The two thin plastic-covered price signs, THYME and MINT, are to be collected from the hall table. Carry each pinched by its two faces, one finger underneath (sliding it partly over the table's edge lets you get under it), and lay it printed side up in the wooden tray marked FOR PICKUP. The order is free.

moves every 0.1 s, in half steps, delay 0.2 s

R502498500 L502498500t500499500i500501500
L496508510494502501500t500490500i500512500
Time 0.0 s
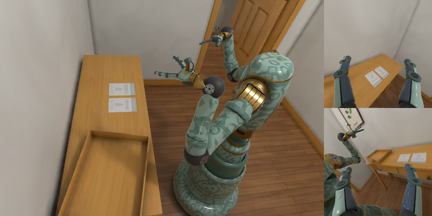C546 R574622485432507427433536566083t500451596i500549597e630672495 L515596393422507562561486578083t500550596i500451597e548652345

L488526522485506504500t500488500
L478542537477510505500t500489500i500511500
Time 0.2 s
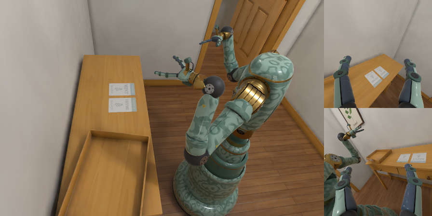C546 R573622485432507427433536566083t500451596i500549597e630672495 L514597393422508562561488578083t500547597i500453597e548652345

L470554548469512505500t500492499i500510499
L465562555465512507500t500493500i500511500
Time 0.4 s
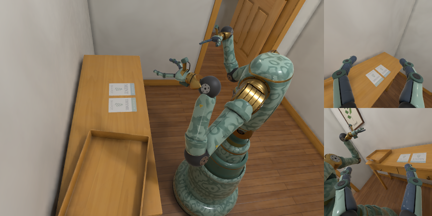C546 R573622485432507427433536566083t500451596i500549597e630672495 L511601397424512564564495577065t500538597i500462597e549654346

R504500499 L465564555465514507500i500511500
L467562556465514507500t500495500i500512500
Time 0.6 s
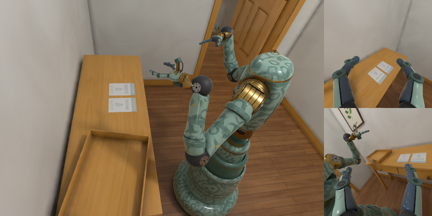C546 R573622485432507427433536566083t500451596i500549597e630672495 L507608403427519565567507573055t500534596i500468597e550654345

L467562556465514507500t500494500i500511500
R502498500 L465562555465514507500t500493500i500505500
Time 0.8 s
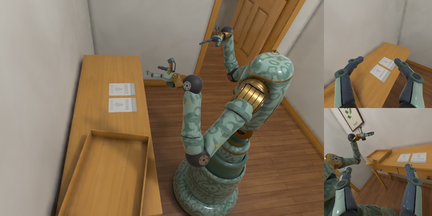C546 R574622484432507427433536566083t500450596i500549597e630672495 L503616410430526566571518568047t500531597i500474597e549653345

L465562555465514507500t500492500i500504500
L465562555465514507500t500495500
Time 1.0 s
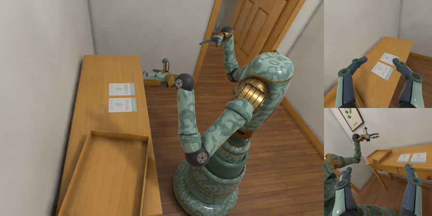C546 R574622484432507427433536566083t500450596i500549597e630672495 L499623416433533566574529561037t500527597i500480597e548650344

L465562557465512507500t500495500
L467564558465512507500t500498500i500503500
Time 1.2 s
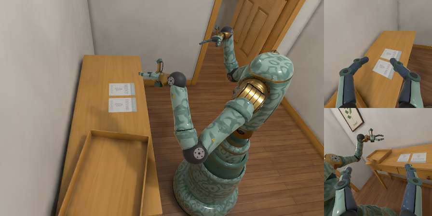C546 R573622485432507427433536566083t500450596i500549597e630672495 L495630422435541564576538553032t500523597i500480597e544647346

L467564558465514505500t500494499i500509498
L467564558465514505500t500498500i500502500
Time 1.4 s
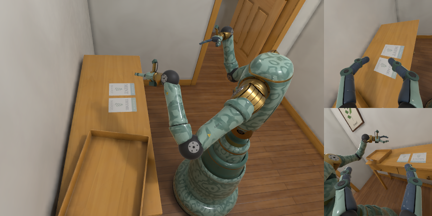C546 R573622485432507427433536566083t500450596i500549597e630672495 L491637428437548561577546544029t500521597i500481597e541647351

L467562558465514507500t500498500i500499500
L467562558465514507500
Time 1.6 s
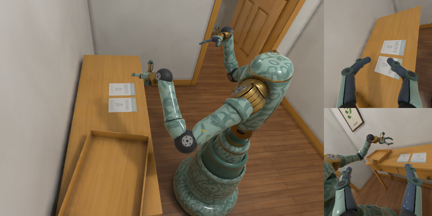C546 R573622485432507427433536566083t500450596i500549597e630672495 L486646436439556557578554530022t500518596i500486596e537649358

L467562558465514507500i500497500
L467562556465514507500
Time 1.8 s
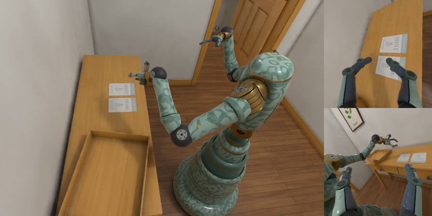C546 R573622485432507427433536566083t500450596i500549597e630672495 L483652440441561553578558521024t500518596i500483597e535650366

L465562555465514507500
L465562557467514507500
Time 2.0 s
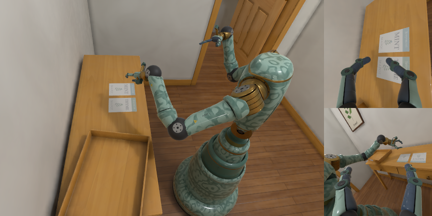C546 R573622485432507427433536566083t500450596i500549597e630672495 L479659447442566548578562509025t500518596i500482597e533651374

L467562558467514507500
L467560554467512505500
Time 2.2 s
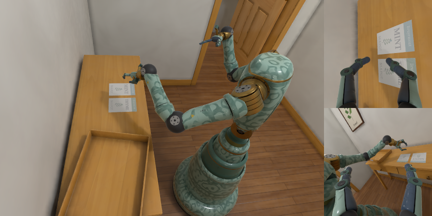C546 R574622485432507427433536566083t500450596i500549597e630672495 L474668454443571540576565493026t500518596i500482597e532651383

L470556550469510505500
L475548543473510506500
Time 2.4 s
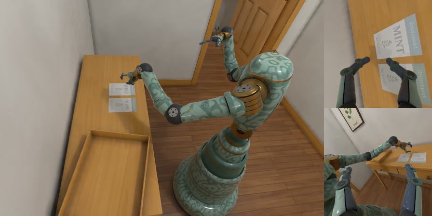C546 R574622485432507427433536566083t500450596i500549597e630672495 L471673459443574535575565484026t500518596i500482597e532649393

L479540533477508505500
L487526520485506504500
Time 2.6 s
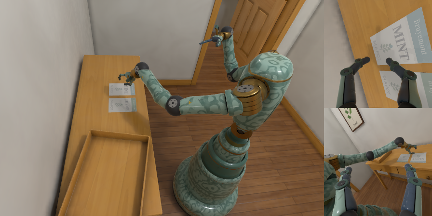C546 R574622485432507427433536566083t500450596i500549597e630672495 L468679464443577529573564474026t500518596i500482597e533647402

L497510506494502501500
hold
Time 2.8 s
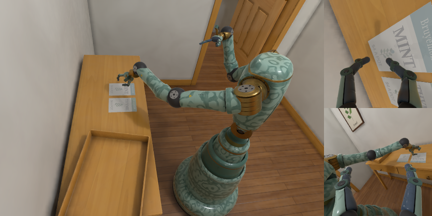C546 R574622485432507427433536566083t500450596i500549597e630672495 L466682467442578526571563468026t500518596i500482597e534644410

hold
hold
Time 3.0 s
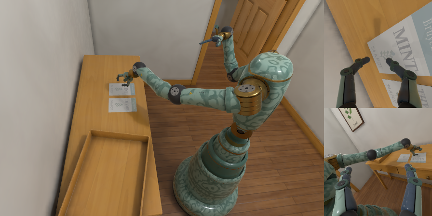C546 R574622485432507427433536566083t500450596i500549597e630672495 L465682467443578525571563468026t500518596i500482597e535644410

hold
L505496497
L507496495
L507496495
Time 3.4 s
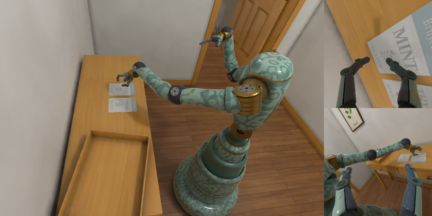C546 R574622485432507427433536566083t500450596i500549597e630672495 L465682467443578525571563468026t500518596i500482597e535644410

hold
hold
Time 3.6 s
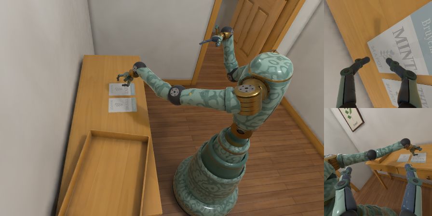C546 R574622485432507427433536566083t500450596i500549597e630672495 L466682467443578525571563468026t500518596i500482597e534645409

L507498497503504507500
L510500498504508511500
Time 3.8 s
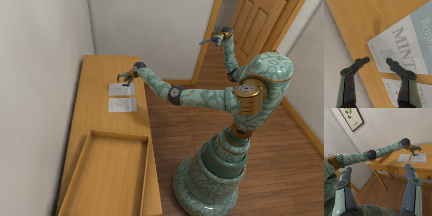C546 R574622485432507427433536566083t500450596i500549597e630672495 L466682467443578525571563468026t500518596i500482597e534645409

L509510497504510511500
L504524501505508507500
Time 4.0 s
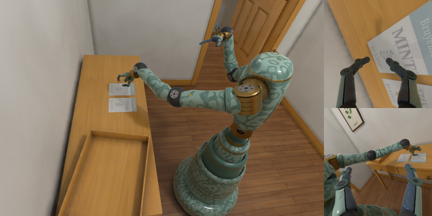C546 R574622485432507427433536566083t500450596i500549597e630672495 L467682467440575528568566467026t500518596i500482597e534647406

L500530502503504505500
L502530502
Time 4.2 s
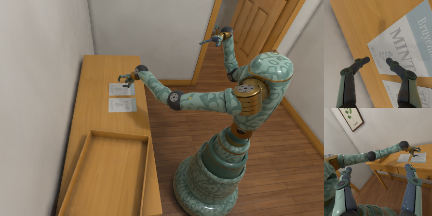C546 R574622485432507427433536566083t500450596i500549597e630672495 L467685467439573532565568466026t500518596i500482597e535649405

L520518503500500500500
L542506504
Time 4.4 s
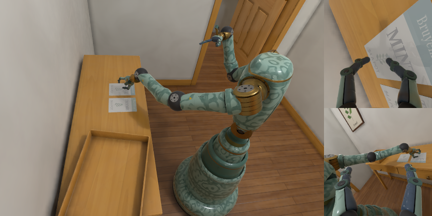C546 R574622485432507427433536566083t500450596i500549597e630672495 L467688467439572532564569466026t500518596i500482597e536650407

L560500505498500498500
L572500507t500503500
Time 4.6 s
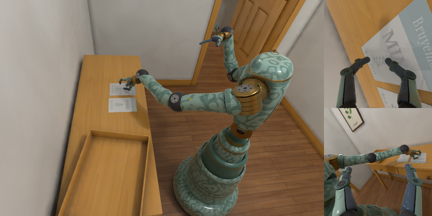C546 R574622485432507427433536566083t500450596i500549597e630672495 L471689468439572532564569466024t500516596i500482597e536652404

L574500507498500498500t500504501
L571498509e506516485
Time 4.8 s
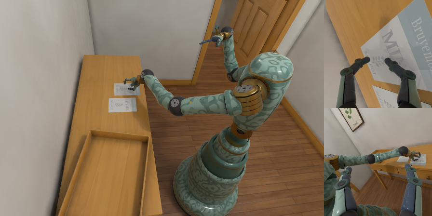C546 R574622485432507427433536566083t500450596i500549597e630672495 L478689469439573532564568466023t500516596i500482597e537655401

L562498508500500498500t500505501
L550496506t500505501
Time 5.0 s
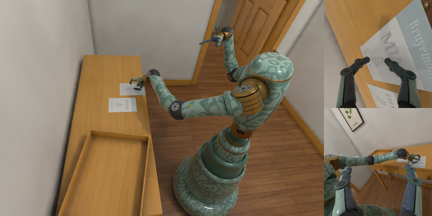C546 R574622485432507427433536566083t500450596i500549597e630672495 L486689470440574531565568465024t500516596i500482597e538657399

L532478503502498502500t500505501
L524460502503498509500t500505501
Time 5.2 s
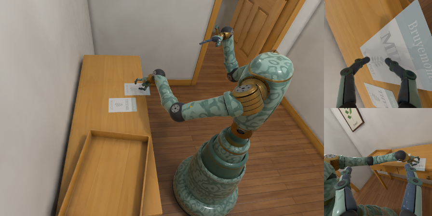C546 R574622485432507427433536566083t500450596i500549597e630672495 L491689471440574532565567466025t500518596i500482597e538659398

L540468502507494517500t500500501
L562486504510488526500t500498500
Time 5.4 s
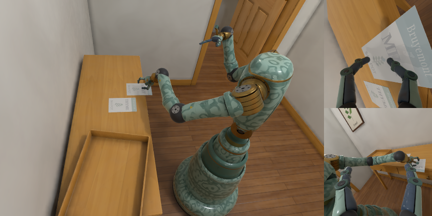C546 R574622485432507427433536566083t500450596i500549597e630672495 L494685471438572532564570467028t500521597i500482597e538659397

L574496507512484528500
L574500507514484528500t500498499
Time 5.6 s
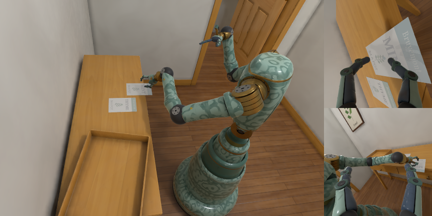C546 R574622485432507427433536566083t500450596i500549597e630672495 L500683472430565531558576472028t500521597i500482597e540662396

L564508506513486530500
L552516502512488530500e528526513
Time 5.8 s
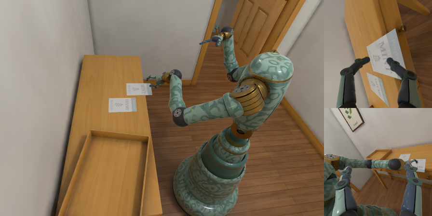C546 R574622485432507427433536566083t500450596i500549597e630672495 L508683473422555530551583479027t500519597i500482597e544666397

L531528499511488532500e525520510
L510538498511490532500
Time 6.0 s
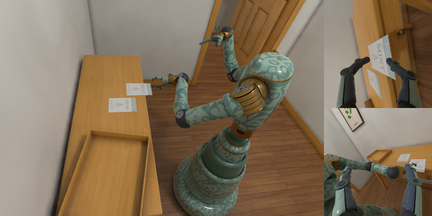C546 R574622485432507427433536566083t500450596i500549597e630672495 L513685473415545528542589485026t500519596i500482597e547669398

L503538496508494526500
L501528496505496519500
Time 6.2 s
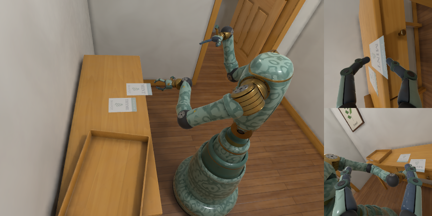C546 R574622485432507427433536566083t500450596i500549597e630672495 L515690473408530526529595492026t500519596i500482597e550671399

L498514498502498510500
L500504498
